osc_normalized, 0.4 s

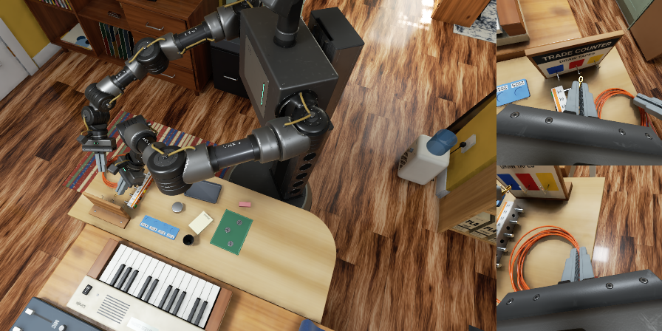R 719 -32 21, 21 65 -73, 95 -31 0, 4. L 646 116 78, 60 23 -76, 36 -93 0, 4. Base. Camera 378 671 1054, -18 -46 -87, -95 30 3

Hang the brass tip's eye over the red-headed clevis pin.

[0.000, 0.000, 0.000, 0.000, 0.000, 0.000, 0.99, 0.050, 0.030, -0.006, 0.000, 0.000, 0.000, 1.00, 0.000, 0.000, 0.000]
